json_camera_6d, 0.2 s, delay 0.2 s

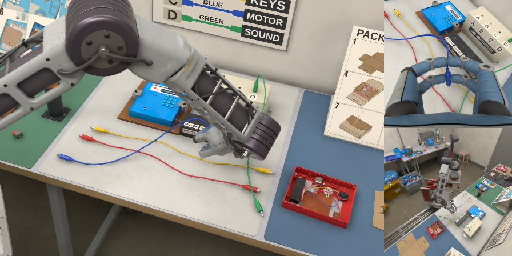R 47 20 1250, -31 2 95, 83 -47 29, 0, tips 19 -7 131, 18 6 131, -18 12 130, -18 -12 130. Base. Camera 945, 6 -74 -67
{"arm": {"position": [0.047, 0.020, 1.250], "rotation": [-0.454, -0.882, -0.130, 0.834, -0.471, 0.286], "gripper": 0.000, "thumb": [0.019, -0.007, 0.131], "index": [0.018, 0.006, 0.131], "middle": [-0.018, 0.012, 0.130], "ring": [-0.018, -0.012, 0.130]}, "base": [0.000, 0.000, 0.000]}

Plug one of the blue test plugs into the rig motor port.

{"arm": {"position": [0.035, -0.021, 1.278], "rotation": [-0.259, -0.901, -0.348, 0.907, -0.351, 0.235], "gripper": 0.001, "thumb": [0.019, -0.002, 0.128], "index": [0.018, -0.003, 0.126], "middle": [-0.018, 0.005, 0.126], "ring": [-0.018, -0.004, 0.126]}, "base": [0.000, 0.000, 0.000]}
